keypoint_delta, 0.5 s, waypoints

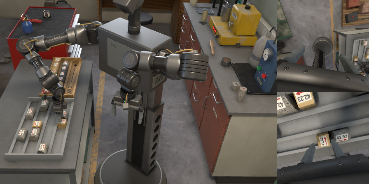R -399 1223 1317, 0 100 0, -3 0 100, 51. L -2 887 971, 0 100 0, -95 0 32, 110. Base. Camera 2128, 3 61 79, 100 -5 0

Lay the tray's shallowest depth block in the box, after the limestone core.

R491511501501501499500501499 L499500501 B500500500
